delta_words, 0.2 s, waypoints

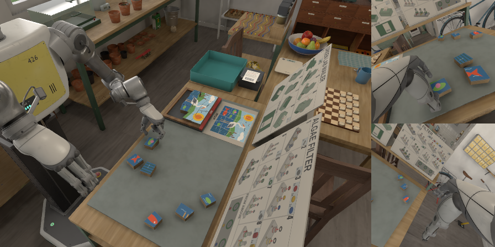R -271 493 321, 0 100 0, 89 0 -46, 104, tips 9 -10 133, 25 112 135, 7 113 135, -11 113 131. L -144 782 701, -11 96 -25, -90 1 44, 29, tips 15 -19 122, 16 -82 124, 7 -47 80, -11 -43 71. Base. Camera 835, 1 70 71, 100 -1 0

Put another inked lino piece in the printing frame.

R right 0 tipaway 0 L left 2 near 2 tipaway 0 open 1t500500500i500500500m500499499r500500499 B500499500
